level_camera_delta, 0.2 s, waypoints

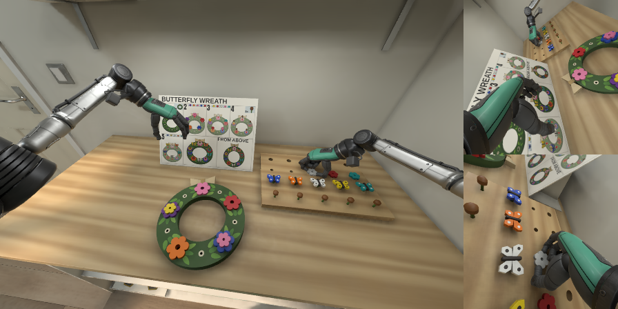R 324 464 445, -1 100 -1, -79 0 61, 17, tips 17 24 106, 18 68 107, 7 44 71, -10 40 63, -21 39 57. L -223 303 484, 0 100 0, -100 0 -9, 78, tips 15 0 124, 21 -93 125, 4 -93 125, -12 -93 122, -27 -91 108. Base. Head 3 32. Camera 481, 0 63 78, 100 1 0

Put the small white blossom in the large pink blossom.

R500501500500500500485t500506498i501493498m500500498r500500498l501500498 L500500500500500500501t500500500i500500500m500500500r500500500l499497498 B500500500
